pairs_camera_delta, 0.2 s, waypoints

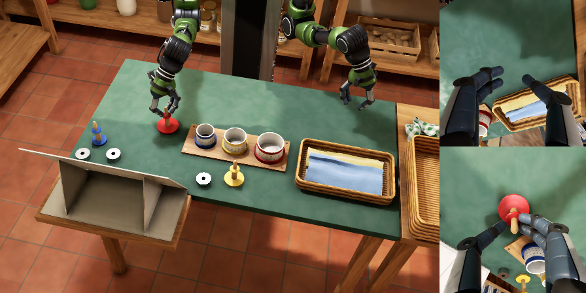R -189 -124 1544, -2 65 76, 73 -51 45, 19, tips 0 -18 144, 12 18 146, -12 18 146. L 461 -150 1523, -1 65 76, 73 53 -44, 31, tips 0 25 145, 12 -23 146, -12 -23 147. Base. Camera 1187, 1 -65 -76

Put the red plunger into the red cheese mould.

R: position x=+0 y=+3 z=+2 rotation rx=+0.1 ry=-0.2 rz=-0.9 grip=+2 thumb thumb_x=+0 thumb_y=-2 thumb_z=+1 index index_x=+0 index_y=+0 index_z=+0 middle middle_x=+0 middle_y=+0 middle_z=+0 | L: position x=+1 y=+0 z=+0 grip=+1 thumb thumb_x=+0 thumb_y=+0 thumb_z=+0 index index_x=+0 index_y=+0 index_z=+0 middle middle_x=+0 middle_y=+0 middle_z=+0 | base forward=+0 left=-1 turn_left=+0.0
